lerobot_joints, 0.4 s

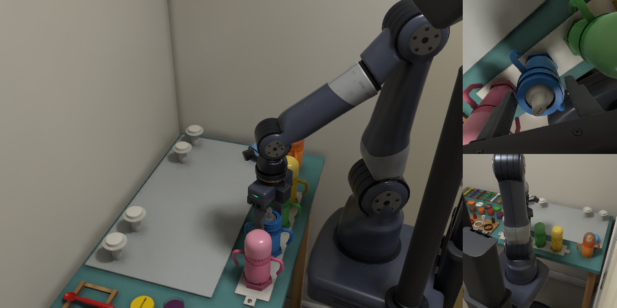R joints -30 3 123 0 54 -137, 272 123 112, 0 0 -100, -23 -97 0, 65. Torso joints 478. Base. Camera -20 899 883, 37 -73 -58, -90 -44 -1
{"j1.pos": -29.8, "j2.pos": 3.5, "j3.pos": 122.9, "j4.pos": 0.3, "j5.pos": 53.5, "j6.pos": -137.2, "grip.pos": 59, "t1.pos": 478.3, "forward.pos": 0.0, "left.pos": 0.0, "turn_left.pos": 0.0}

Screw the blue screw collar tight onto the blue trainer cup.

{"j1.pos": -29.9, "j2.pos": 3.5, "j3.pos": 122.8, "j4.pos": 0.3, "j5.pos": 53.7, "j6.pos": -137.4, "grip.pos": 50, "t1.pos": 478.3, "forward.pos": 0.0, "left.pos": 0.2, "turn_left.pos": 0.0}
